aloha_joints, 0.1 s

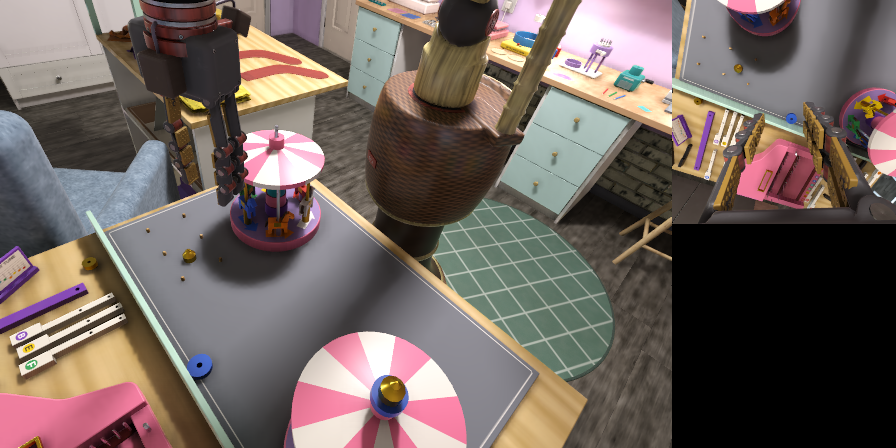R joints -33 31 18 64 -1 67 -17, 653 387 322, -1 -1 -100, -77 64 0, 51. Torso joints 250. Camera 638 780 618, -29 -66 -70, -95 29 12
[-0.577, 0.532, 0.306, 1.120, -0.013, 1.172, -0.292, 0.39, 0.250]

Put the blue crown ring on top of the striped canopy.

[-0.613, 0.706, 0.234, 0.935, -0.010, 1.249, -0.131, 0.39, 0.250]
